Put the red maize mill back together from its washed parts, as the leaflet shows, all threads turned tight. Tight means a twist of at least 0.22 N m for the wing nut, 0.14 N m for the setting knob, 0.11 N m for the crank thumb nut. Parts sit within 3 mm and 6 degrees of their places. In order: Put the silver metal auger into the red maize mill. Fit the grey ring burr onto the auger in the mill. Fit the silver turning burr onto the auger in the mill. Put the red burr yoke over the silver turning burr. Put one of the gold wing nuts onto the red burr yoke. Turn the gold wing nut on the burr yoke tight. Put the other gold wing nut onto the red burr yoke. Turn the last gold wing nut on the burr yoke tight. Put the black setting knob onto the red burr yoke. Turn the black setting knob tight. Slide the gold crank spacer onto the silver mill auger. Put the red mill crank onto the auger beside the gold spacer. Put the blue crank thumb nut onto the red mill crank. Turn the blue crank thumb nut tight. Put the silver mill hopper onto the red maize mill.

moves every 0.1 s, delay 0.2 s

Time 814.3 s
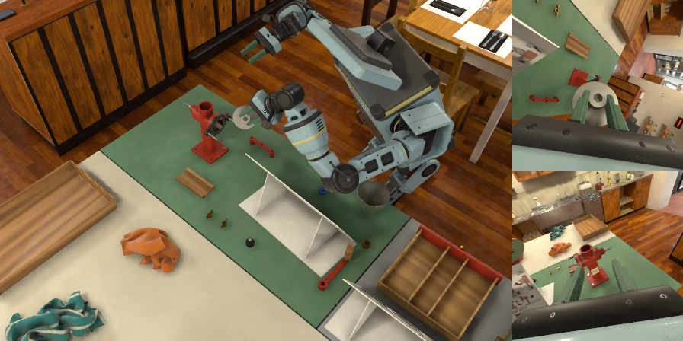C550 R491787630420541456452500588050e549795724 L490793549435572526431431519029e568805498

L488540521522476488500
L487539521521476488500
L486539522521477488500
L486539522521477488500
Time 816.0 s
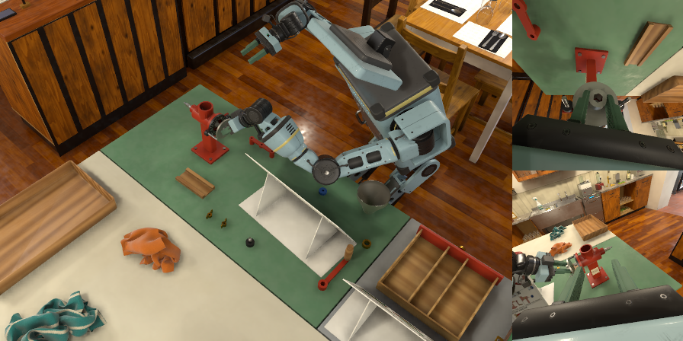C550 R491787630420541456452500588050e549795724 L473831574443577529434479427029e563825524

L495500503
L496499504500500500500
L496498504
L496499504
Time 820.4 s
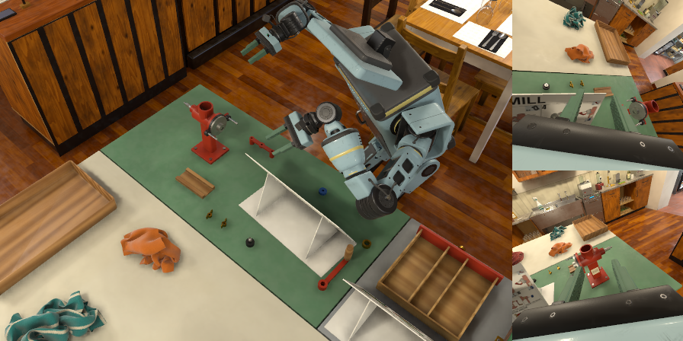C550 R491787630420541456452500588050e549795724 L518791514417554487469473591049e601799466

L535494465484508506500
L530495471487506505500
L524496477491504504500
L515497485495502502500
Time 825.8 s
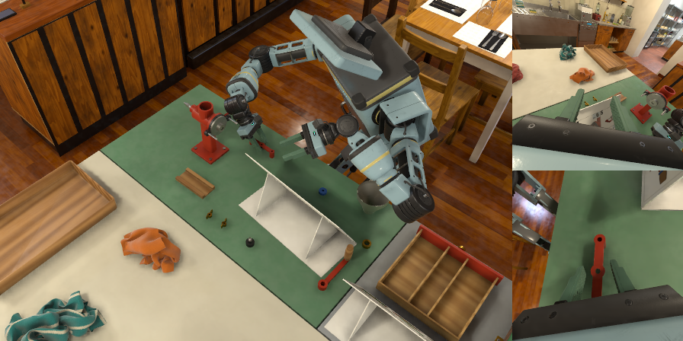C550 R509872593551582473454500411045e507826681 L523788508410540486485499599049e622800468

R500500500500500500460
R500500500500500500460
R500500500500500500473
hold
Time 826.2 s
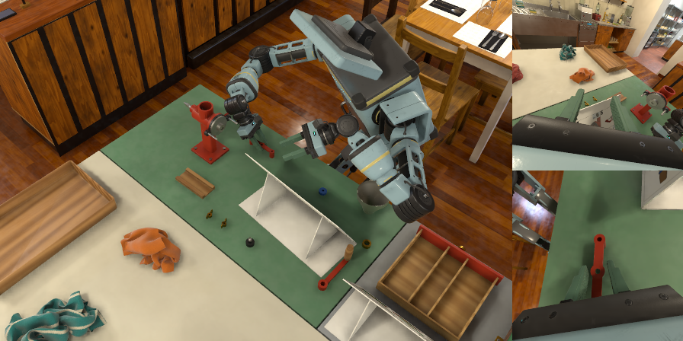C550 R509872594551582473454500411023e507826681 L523788508410540486485499599049e622800468

hold
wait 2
R500485499
R502469496500501502500
R506460487501503505500
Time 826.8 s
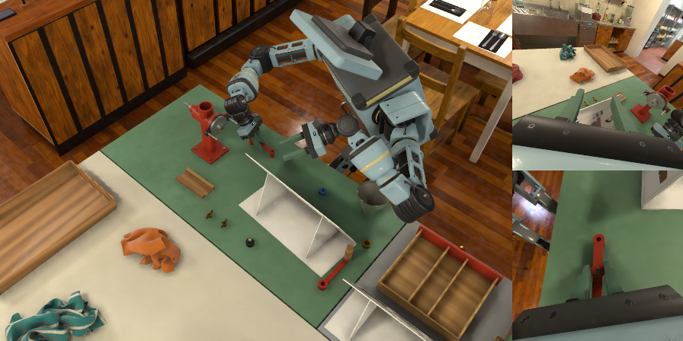C550 R509870593551582473454500411023e507825681 L523788508410540486485499599049e622800468

R510460476503506508500e492473483
R510465464504511513500e492469473
R507474458505515519500
R504481459505518523500
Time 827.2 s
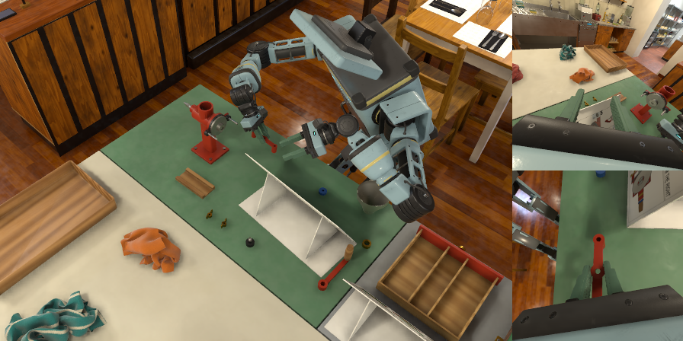C550 R512853583537589472445497417023e504814674 L523788508410540486485499599049e622800468

R499483463504519526500
R493484469503520527500
R487485475502520528500
R479486483501520529500
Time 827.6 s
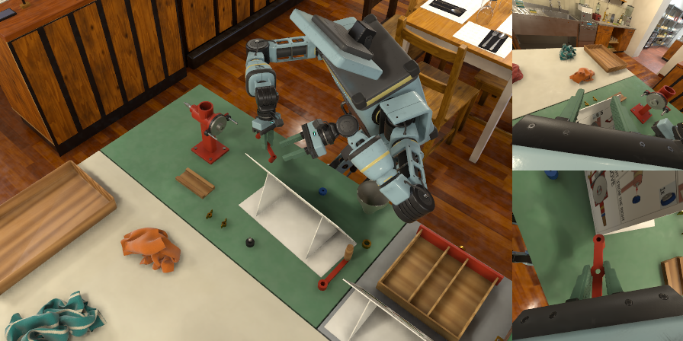C550 R512846567493597475428478434023e504800656 L523788508410540486485499599049e622800468

R474486489500520529500
R471487495499520530500
R470487500498519532500
R470487503497518533500
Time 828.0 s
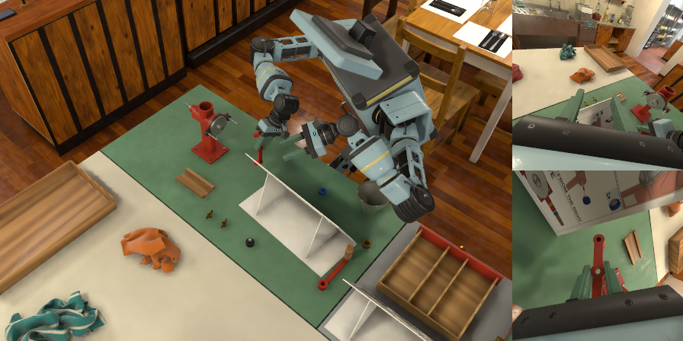C550 R502840561446583485428446456023e508789643 L523788508410540486484499599049e622800468

R470488505497518534500e515487472
R471488506497517534500e520479468
R472486507497515533500e522484468
R474487509497512529500e515497477
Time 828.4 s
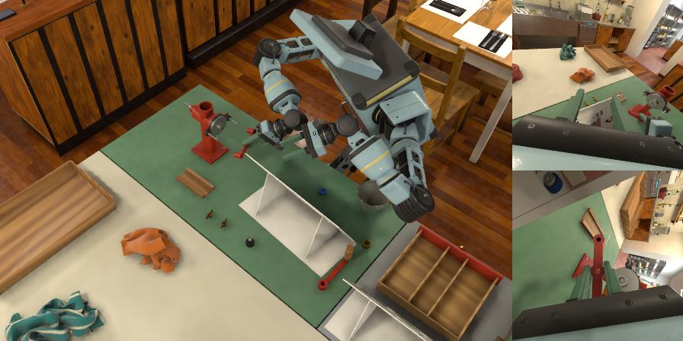C550 R489835562411545501456414475023e515783631 L523788508410540486485499599049e622799468

R478491510497508522500
R486494507499505512500
R495499503500502504500
hold
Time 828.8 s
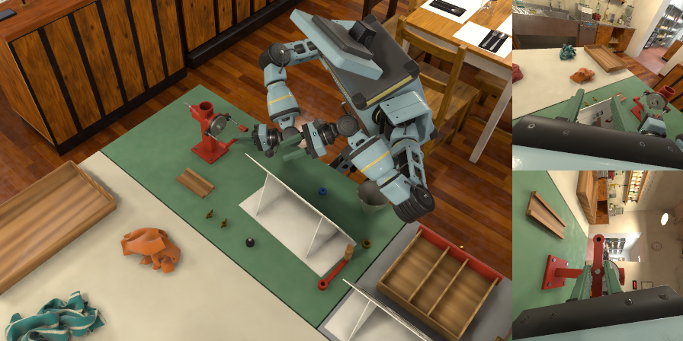C550 R480831566402515512483403483023e519783624 L523788508410540486485500599049e622800468

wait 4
R500500501
hold
hold
hold
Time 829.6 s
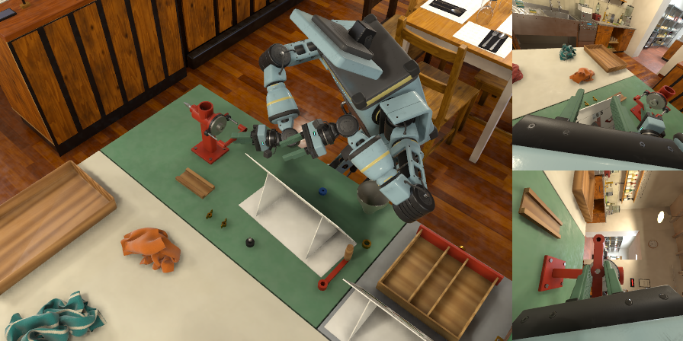C550 R480831566402514512484403483023e519783624 L523788508410540486485499599049e622800468

R499499501
R498499503501501501500
R498498505
R498499505501501501500
R497499505
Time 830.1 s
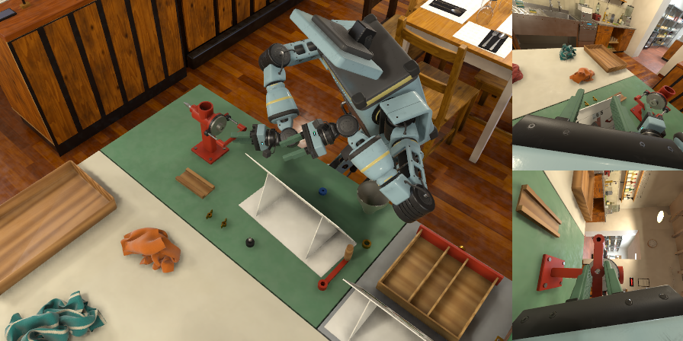C550 R479831567402513513484403482023e519783624 L523788508410540486485499599049e622800468

R496499504
R496499503
R496499504
R496499504
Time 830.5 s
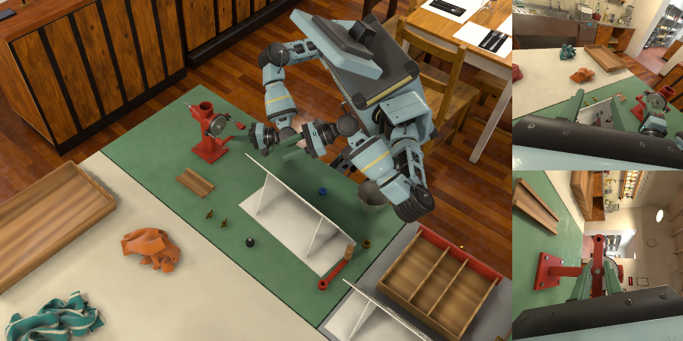C550 R477831569402513514485403482023e518782626 L523788508410540486485499599049e622800468

R496499504
R497500502
hold
hold
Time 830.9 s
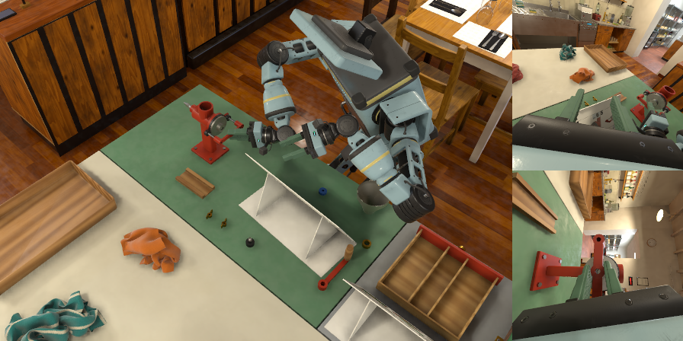C550 R476831571402513514485403482023e517782627 L523788508410540486485499599049e622800468

hold
hold
hold
R501499499
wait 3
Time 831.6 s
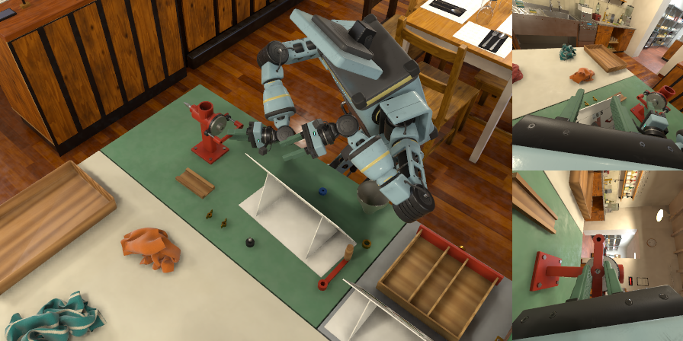C550 R476831570402513514485403482023e517782627 L523788508410540486485499599049e622800468

R494499506
R488499511
R486499513
R487500513
R490500509
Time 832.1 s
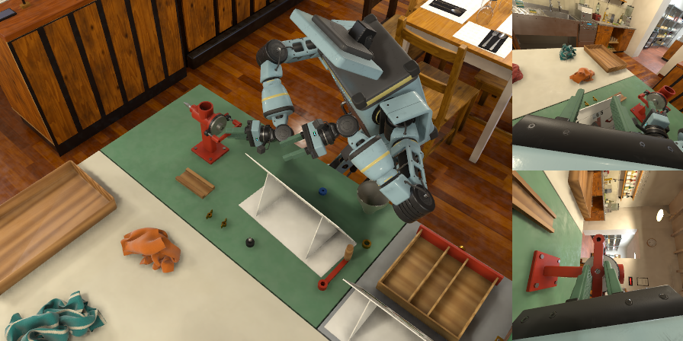C550 R472830573402513514485403482023e515781630 L523788508410540486485499599049e622800468

R494499506
R497499503
hold
hold
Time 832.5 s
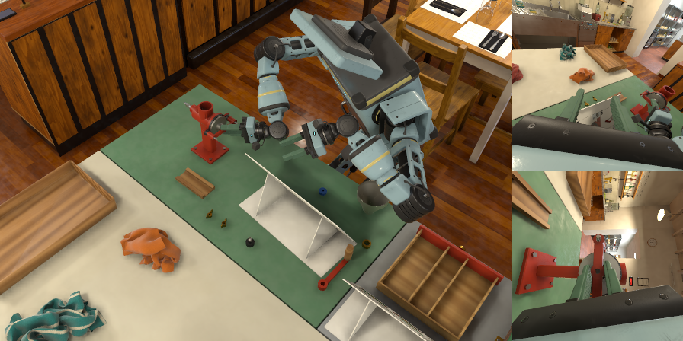C550 R469831576402513513485403482023e514781633 L523788508410540486485499599049e622800468

R500500501500500500500
hold
hold
hold
R500500500
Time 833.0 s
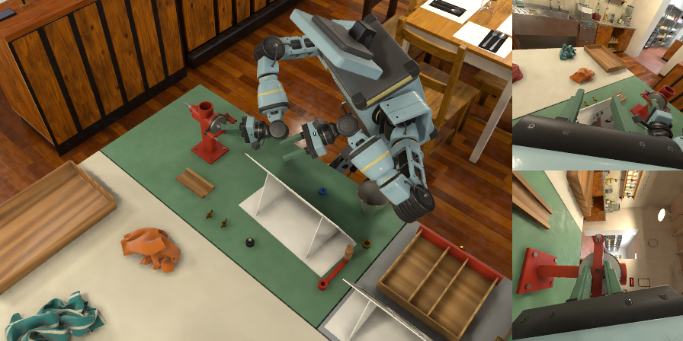C550 R469831576402513513484403482023e514781633 L523788508410540486485499599049e622800468

R500500500500500500500
hold
hold
R500499500500500500520
R500500500
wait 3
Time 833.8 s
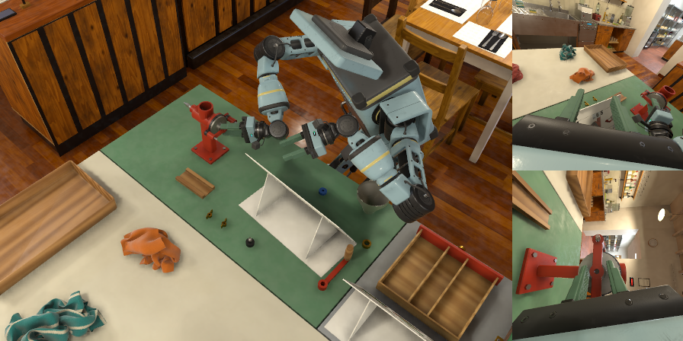C550 R469830576402514513484403482043e514781633 L523788508410540486485499599049e622800468

hold
hold
R500500500501500500500e507490492
Re513481487
Re515480486
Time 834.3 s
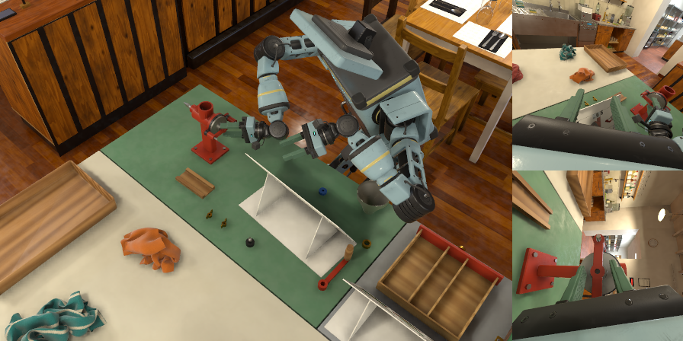C550 R469831576402513513484403482043e515779632 L523788508410540486485499599049e622800468

R501500501500501500500e515482487
R500499501e510489491
Re503496498
hold
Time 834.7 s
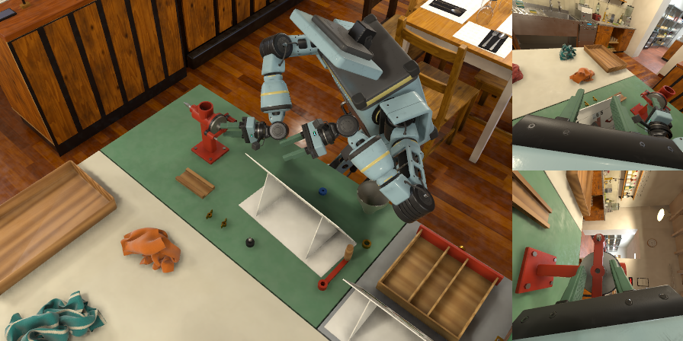C550 R469830576402513514485403482043e521772627 L523787508409540486485499599049e622800468

hold
hold
R507500495496498499500
R512498492490496497500
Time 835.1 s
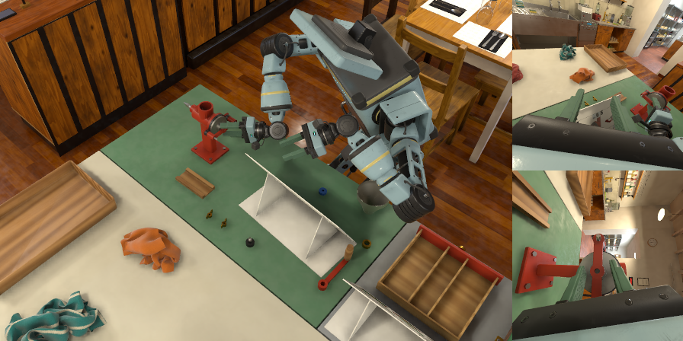C550 R469830576402513514484403482043e521772627 L523788508410540486485499599049e622800468

R510493493482494493500
R505487497474492490500
R500481502470492487500
R496474507470493486500e486482555
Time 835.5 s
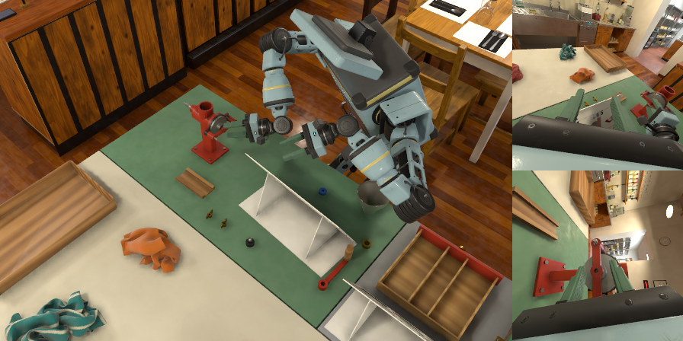C550 R473827574403524501476403506043e518768635 L523788508409540486485499599049e622800468

R491465512473497486500e490482558
R487459516477500486500e494485557
R481457521484503488500e500486548
R475459523492505491500
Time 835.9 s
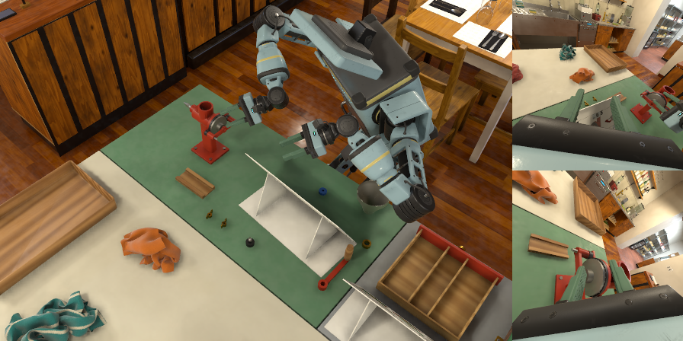C550 R470813578410541482456421542043e513760659 L523788508409540486485499599049e622800468

R472466518497505495500
R471475511500505497500
R472486502501504499500
R475494495501503500500
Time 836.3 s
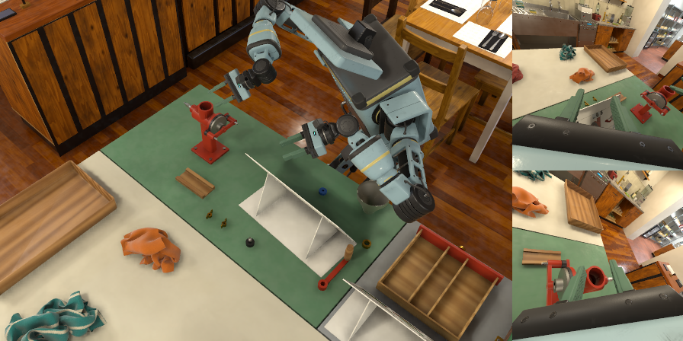C550 R458798587413548486452428551043e514757670 L523788509410540486485500599049e622800468

R486499496501502500500
R496499499
hold
hold
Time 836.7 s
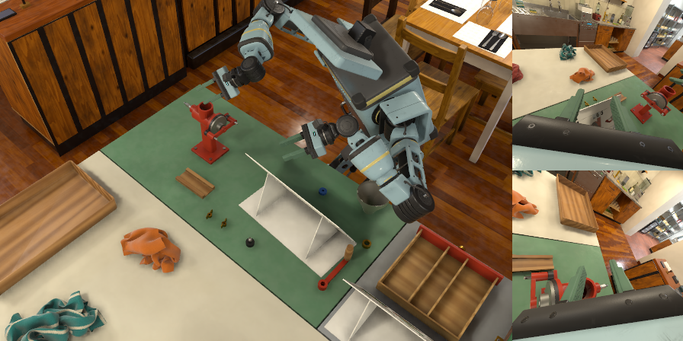C550 R451796585413549489453428551043e514758666 L523788508410540486485499599049e622800468

B500500501
B500500508
B500500520
R500500500 B500500535
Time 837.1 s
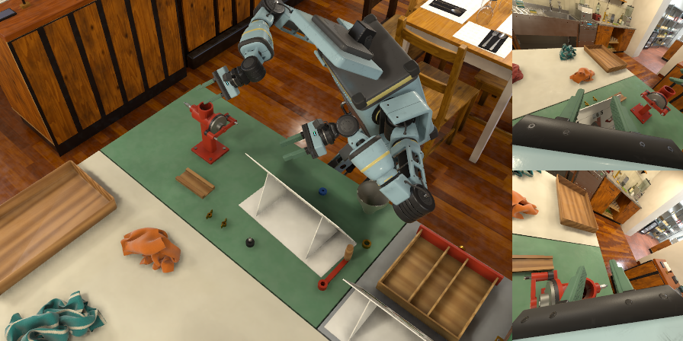C550 R451796584413548488453428551043e513758665 L524788508410540485484499599049e623800468

B500500548
B500500559
B501500566
B501499570
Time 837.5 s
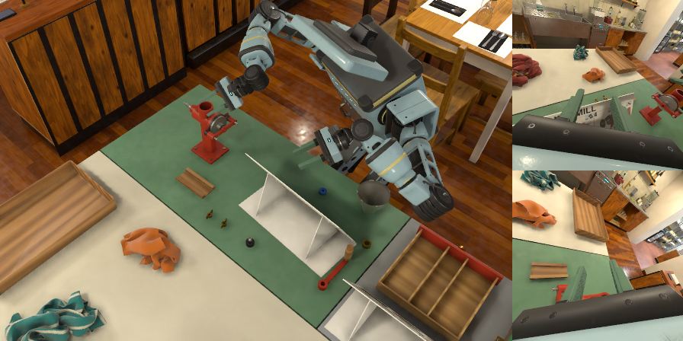C550 R457796561416548476446428544043e507758650 L540788495413540473470499595049e644800470

B500499571
B500500569
B500500563
B500500554
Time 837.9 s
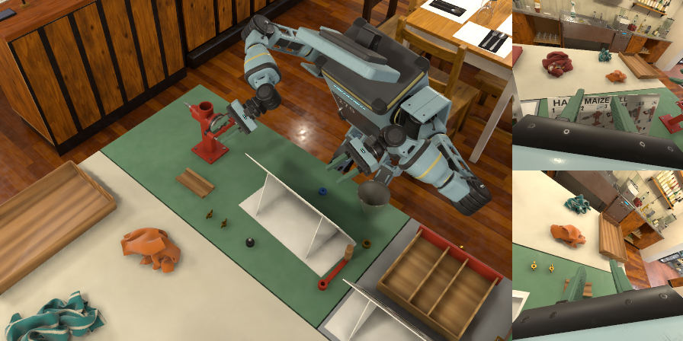C550 R473796527423548459438428531043e503758625 L568788480420540455450499587049e675800478

B500500544
B500500531
B500500516
hold
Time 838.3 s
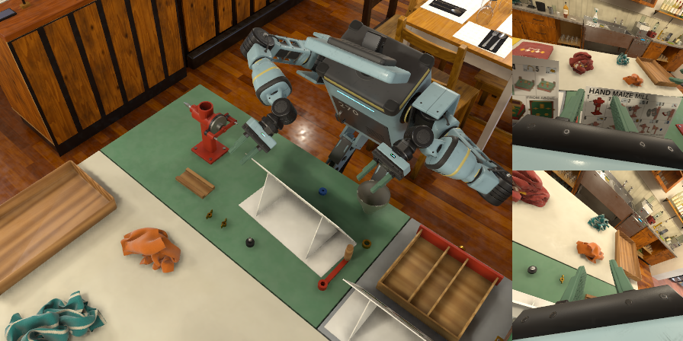C550 R487796507429548449435428522043e503758608 L587788474427540444439499579049e693800487

hold
hold
hold
hold
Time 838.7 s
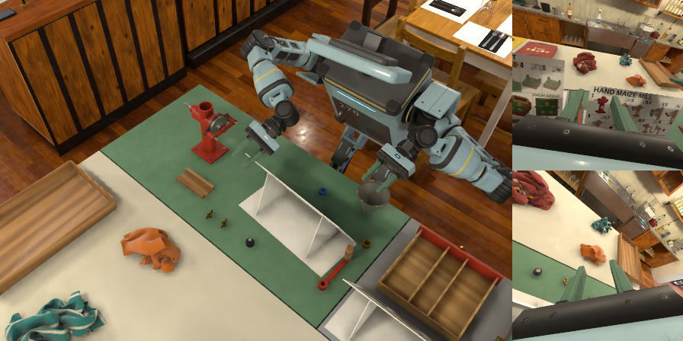C550 R488796506430548448434428522043e503758607 L588788474428540444438499579049e694800487

R486503495495499494500
R470506490490498489500
R458511482488498485500
R455512474489499483500
R458514473491500484500
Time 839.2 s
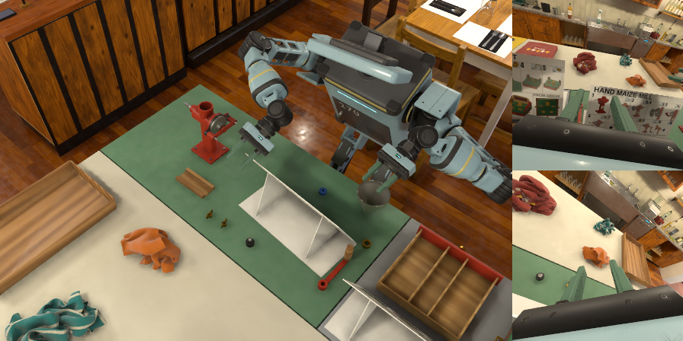C550 R479798503436551442426438527043e497765610 L588788474428540444438499579049e694800487

R464517477492501485500e498524486
R470525485494502486500e499522488
R476533494496502487500
R483544503497504487500
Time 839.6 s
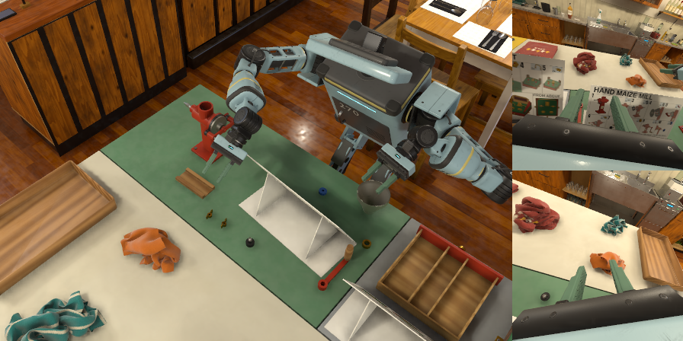C550 R462806492448557436415462535043e496776604 L588788474428540444438499579049e694800487

R490551510498505487500
R497555516499505487500
R502557521499506487500
R504558522500506487500e489521515
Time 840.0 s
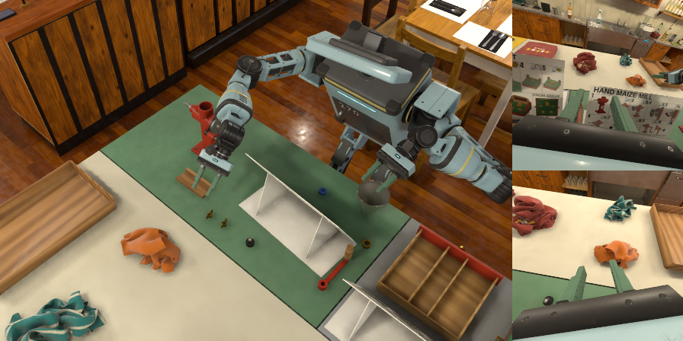C550 R456826495456564437411481542043e492787606 L588788474428540444438499579049e694800488

R504557521501506489500e492521511
R504555519502506491500e495521508
R503551515502504493500e497522505
R502543508501502496500e500520500
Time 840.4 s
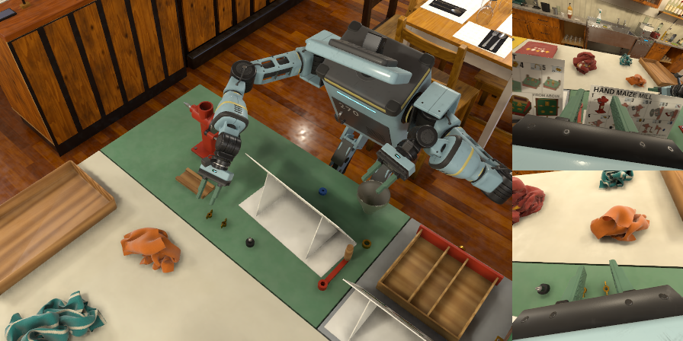C550 R457851504463572441413496550043e488797612 L588787474428540444438499579049e694800487

R501532503e501516497
R500516500e501508497
hold
hold
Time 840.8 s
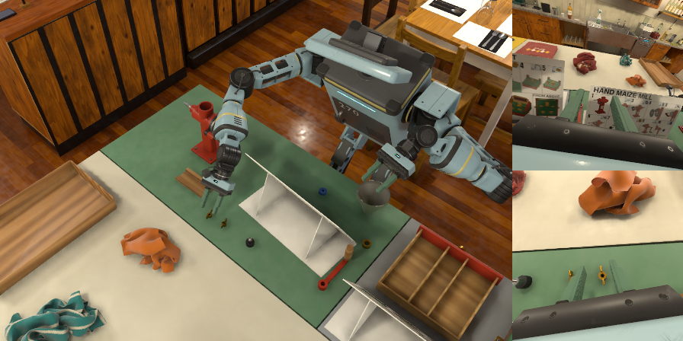C550 R458868507465574443415500553043e488803611 L588788474428540444438499579049e694800487

hold
hold
R499487501504501497500
R499476502509501494500
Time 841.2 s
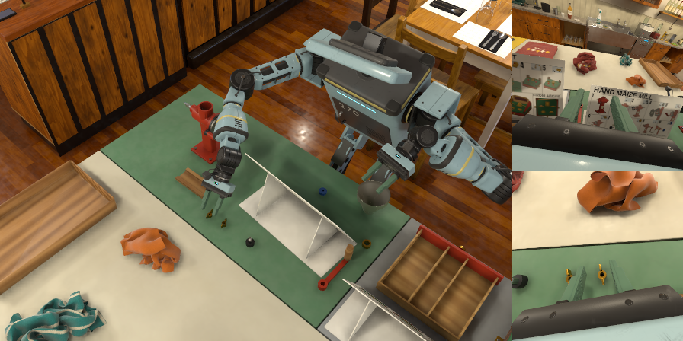C550 R458868507465574443415500552043e488803611 L588788474428540444438499579049e694800487

R499481500511501493500
R499500501512501492500
R500516500508501495500
R500523500
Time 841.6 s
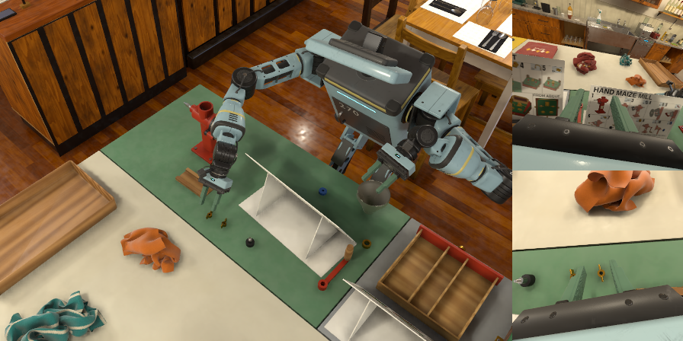C550 R457863508472585456416500554043e491800606 L588788474428540444438499579049e694800487

R500517500
R500505500500500500500
R500500500
hold
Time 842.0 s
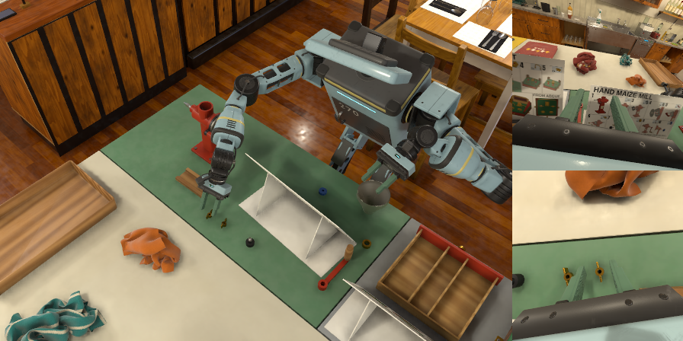C550 R457869508473587458416500554043e492803603 L588788474428540444438499579049e694800487

hold
hold
R500504500500498500500
R500508500500497500500
R500511500500498500500
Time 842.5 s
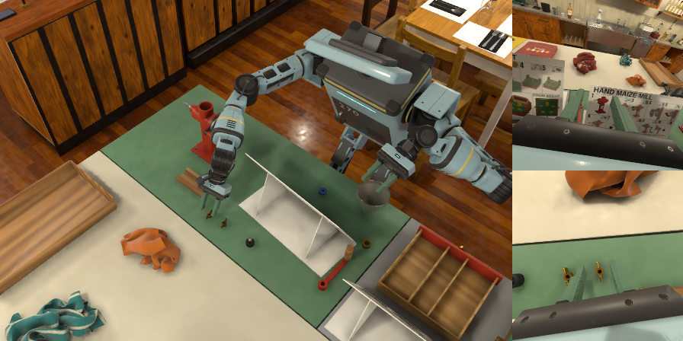C550 R457870508474587458415500553043e492804603 L588788474428540444438499579049e694800487

R501512500
R501513500
R500511500
R500507500
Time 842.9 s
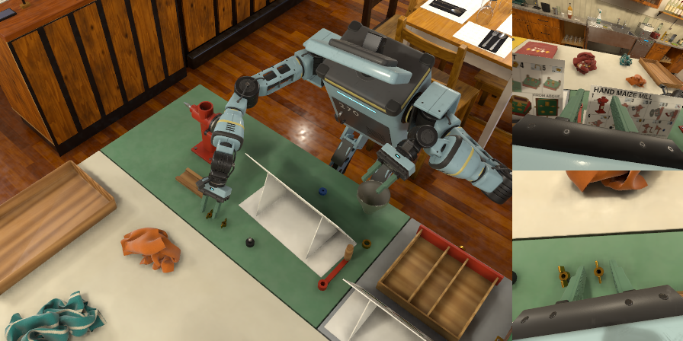C550 R458875508474587458414500552043e493807603 L588788474428540444438499579049e694800487

R500503500
hold
R500500500500500500460
R500500500500500500460
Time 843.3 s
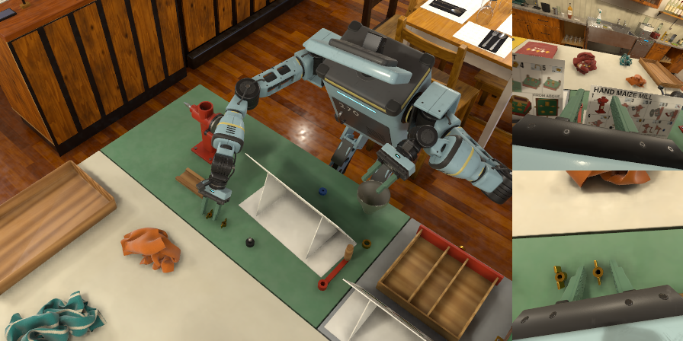C550 R458877508474587457414500552043e493808603 L588788474428540444438499579049e694800487

R500500500499500500466
hold
R500500500500500500500
hold
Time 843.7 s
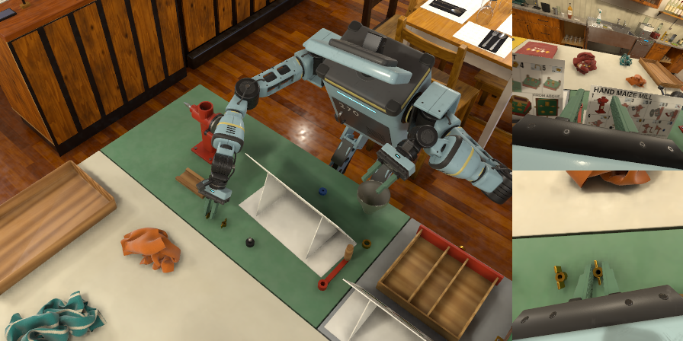C550 R458877508474586457414500552017e493808603 L588788474428540444438499579049e694800487

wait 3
R500484500
R501467500
R503452499
R507446499501499501500
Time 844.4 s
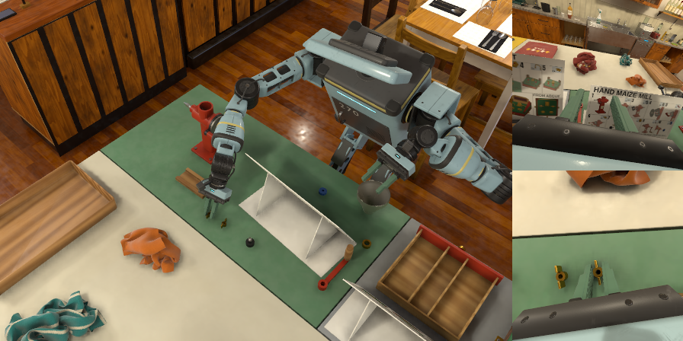C550 R457872508474586457414500552017e492804604 L588788474428540444438499579049e694800487

R513442497502498503500e501464503
R519444497502497504500
R522445500503496506500
R522448506505495509500
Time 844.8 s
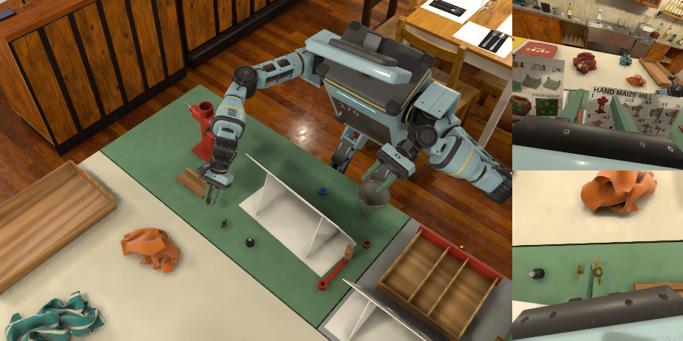C550 R462848507472586457413497550017e491789606 L588787474428540444438499579049e694799488

R521447511506494512500
R521449516507493513500
R520456523509492514500
R518466529511492516500e505469515
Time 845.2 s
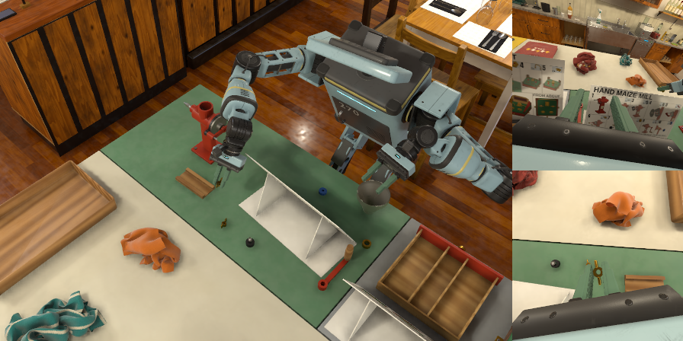C550 R472824510463584461411480541017e493775610 L588788474428540444438499579049e694800488

R517479536513491517500e504472519
R516490543516490518500e503476520
R514500547520490519500
R512506548523491520500
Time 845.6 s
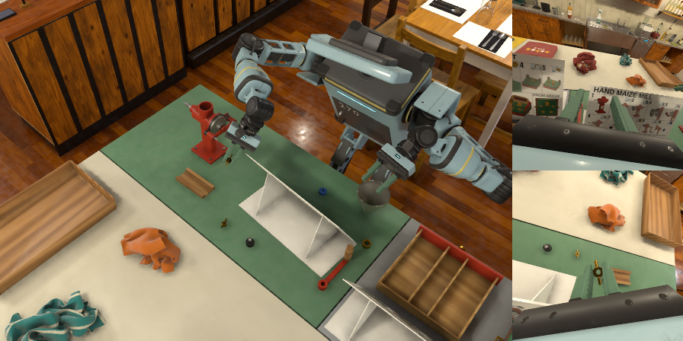C550 R480811524447579469415453524017e494763618 L588788474428540444438499579049e694800487

R511512547527492519500
R510514546529494518500
R509515546531496516500
R509515546533498513500e512491486
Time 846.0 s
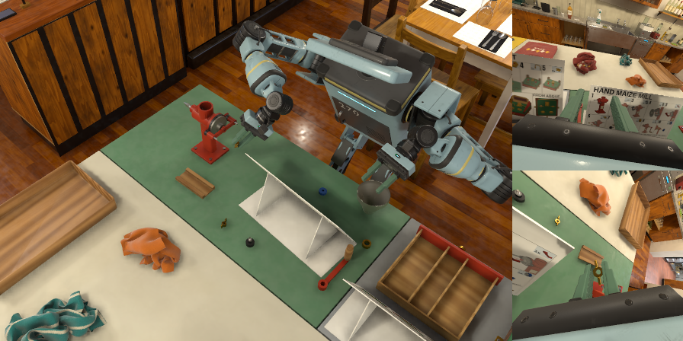C550 R485814545429569486432427490017e497757621 L588788474428540444438499579049e694800487

R509516546535501509500e512493483
R509516546535504506500e510499481
R508515546532506503500e505503485
R505514544528507501500
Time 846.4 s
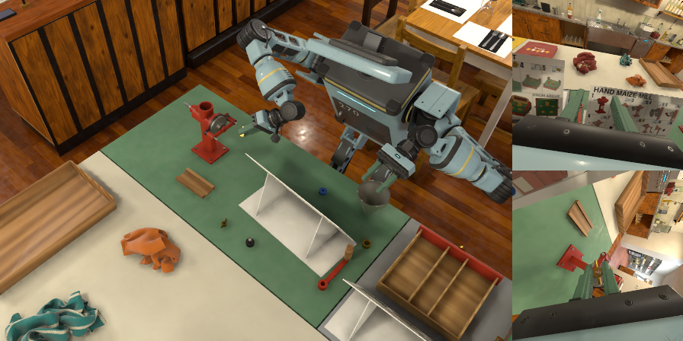C550 R489820565417554515446431453017e501754615 L588788474428540444438499579049e694800487

R497510536519505499500
R491506525509503499500
R493502513503502499500
R498501504
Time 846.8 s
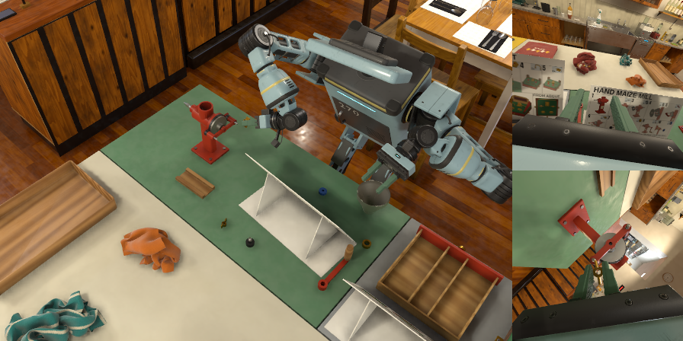C550 R490825582419544538443450436017e500756615 L588788474428540444438499579049e694800487

hold
R500500500
R499501500
R497508498
